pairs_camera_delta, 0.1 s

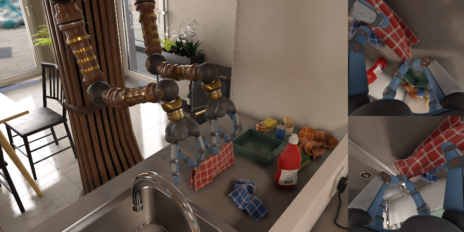R 72 172 1070, 34 92 18, 76 -16 -63, 0, tips 0 -10 175, 115 0 177, 0 10 174, -115 0 177. L 224 93 1208, 33 93 18, -76 16 63, 0, tips 0 9 176, 116 0 177, -1 -4 172, -115 0 177. Base. Camera 1686, -3 -88 -48

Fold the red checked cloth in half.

R: position x=-11 y=+1 z=+13 rotation rx=-0.3 ry=+0.1 rz=-0.2 thumb thumb_x=+0 thumb_y=+13 thumb_z=-8 index index_x=+1 index_y=+0 index_z=+0 middle middle_x=+0 middle_y=-19 middle_z=-13 ring ring_x=+0 ring_y=+0 ring_z=+0 | L: position x=-11 y=+1 z=+13 rotation rx=-0.3 ry=+0.1 rz=-0.2 thumb thumb_x=+0 thumb_y=-13 thumb_z=-9 index index_x=+0 index_y=+0 index_z=+0 middle middle_x=+0 middle_y=+14 middle_z=-10 ring ring_x=-1 ring_y=+0 ring_z=+0 | base forward=+0 left=+0 turn_left=+0.0
